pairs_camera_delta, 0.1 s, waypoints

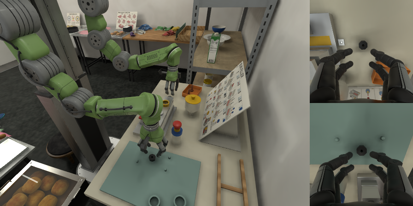R -6 204 672, 5 78 62, -94 -17 28, 40, tips 18 -28 147, 18 28 147, -18 27 146, -18 -27 146. L 111 -79 990, 4 79 62, 41 -57 71, 42, tips 19 29 146, 18 -29 147, -18 -29 147, -18 29 147. Camera 633, -5 -78 -62

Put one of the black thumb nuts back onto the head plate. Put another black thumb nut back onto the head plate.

R: position x=+0 y=+0 z=+0 rotation rx=+0.1 ry=+0.0 rz=+0.0 grip=-1 thumb thumb_x=+0 thumb_y=+0 thumb_z=+0 index index_x=+0 index_y=+0 index_z=+0 middle middle_x=+0 middle_y=+0 middle_z=+0 ring ring_x=+0 ring_y=+0 ring_z=+0 | L: position x=+4 y=+17 z=+23 rotation rx=-0.2 ry=-2.9 rz=-2.9 grip=+1 thumb thumb_x=-1 thumb_y=+0 thumb_z=+0 index index_x=+0 index_y=+0 index_z=+0 middle middle_x=+0 middle_y=+0 middle_z=+0 ring ring_x=+0 ring_y=+0 ring_z=+0
